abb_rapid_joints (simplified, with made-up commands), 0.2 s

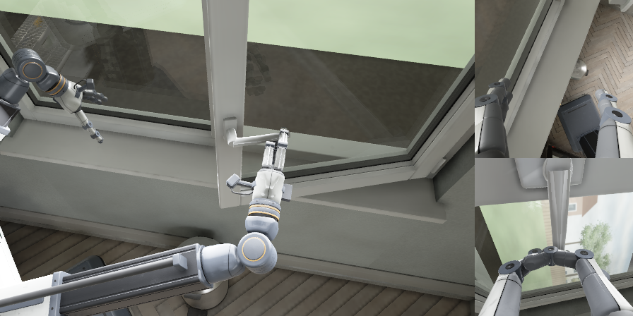R joints 27 106 261 92 -69 -73, 809 -296 1311, 71 69 13, -6 -12 99, 0, tips 0 -7 140, 12 -21 103, -12 21 147. L joints 8 117 41 14 -96 61, 549 177 1080, 37 -19 -91, -44 -90 1, 126, tips 0 75 145, 12 -74 147, -12 -74 147. Torso joints 581. Camera 470 -618 1944, 32 43 -84, 82 -58 1
T_ROB_R: MoveAbsJ [26.7,106.2,260.6,91.9,-69.5,-73.0], v10, fine, tool0;
T_ROB_R: g_MoveTo 0.0;
T_ROB_R: Set_thumb [0.0,-6.9,139.9];
T_ROB_R: Set_index [11.5,-21.4,102.9];
T_ROB_R: Set_middle [-11.5,20.7,147.3];
T_ROB_L: MoveAbsJ [7.6,117.3,41.2,14.0,-96.2,60.7], v10, fine, tool0;
T_ROB_L: g_MoveTo 126.1;
T_ROB_L: Set_thumb [0.0,75.2,145.4];
T_ROB_L: Set_index [11.5,-74.1,146.5];
T_ROB_L: Set_middle [-11.5,-74.1,146.5];
Set_torso [581.0];

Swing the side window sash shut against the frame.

T_ROB_R: MoveAbsJ [24.0,106.9,252.0,90.2,-64.5,-72.4], v200, fine, tool0;
T_ROB_R: Set_thumb [0.0,12.5,128.7];
T_ROB_R: Set_index [11.5,-21.5,103.5];
T_ROB_R: Set_middle [-11.5,3.4,141.8];
T_ROB_L: MoveAbsJ [7.7,117.2,40.8,14.0,-96.1,60.6], v10, fine, tool0;
